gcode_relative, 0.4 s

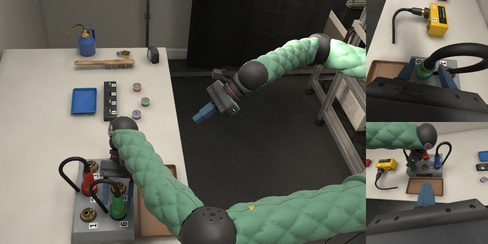R 628 429 312, 29 71 -64, 93 -38 0, 0. L 632 731 149, -51 50 -70, 70 72 1, 59. Camera 46 1106 1183, 49 -51 -71, -67 -74 8

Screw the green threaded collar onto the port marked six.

T1 G91 G1 X0.7 Y-0.1 Z-0.3
T2 G91 G1 X1.2 Y0.1 Z-5.0 A0.4 B0.1 C-23.2 S58.5
